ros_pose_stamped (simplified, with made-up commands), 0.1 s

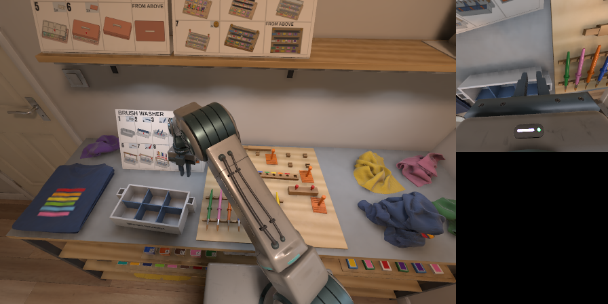R 521 360 126, -19 2 -98, -15 -99 0, 18. Base. Camera 4 154 800, 69 3 -72, 5 -100 0
pose: {position: {x: 0.5213, y: 0.3597, z: 0.1255}, orientation: {x: -0.993, y: 0.073, z: 0.094, w: 0.005}}
gripper: {position: 0.0178}
base: {forward: 0.0000, left: 0.0000, turn_left: 0.000}

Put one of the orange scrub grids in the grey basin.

pose: {position: {x: 0.5478, y: 0.3061, z: 0.1305}, orientation: {x: -0.993, y: 0.081, z: 0.080, w: 0.003}}
gripper: {position: 0.0208}
base: {forward: 0.0001, left: 0.0000, turn_left: 0.000}
